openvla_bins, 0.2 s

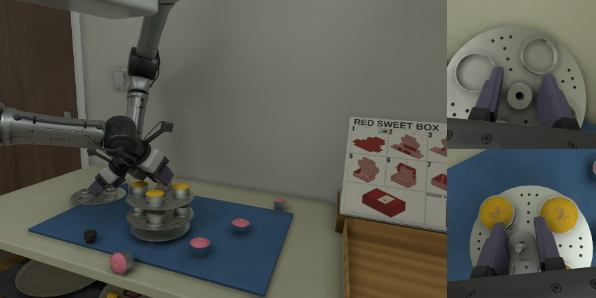R -164 72 816, 39 57 72, 81 16 -56, 31. L -438 135 1067, -73 65 22, 10 -22 97, 41. Base. Camera 426, 4 -97 -23

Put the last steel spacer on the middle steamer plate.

128 128 128 128 128 128 110 128 128 128 128 130 127 62 128 128 128
